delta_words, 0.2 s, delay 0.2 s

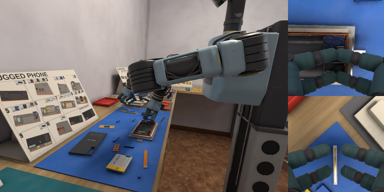R -112 295 1084, -22 93 30, 81 0 59, 13, tips 19 -15 109, 19 14 109, -19 14 109, -19 -14 109. L 40 307 781, -26 96 6, 23 0 97, 0, tips 19 6 108, 19 -5 108, -19 -6 106, -19 6 106. Base. Camera 326, 1 21 98, 100 -6 0

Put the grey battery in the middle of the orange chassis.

R right 0t500500500i500499500m500499500r500501500 L left 32 up 39 near 82 cw 1 open 26t500520502i500479501m500481504r500520504 B500500500
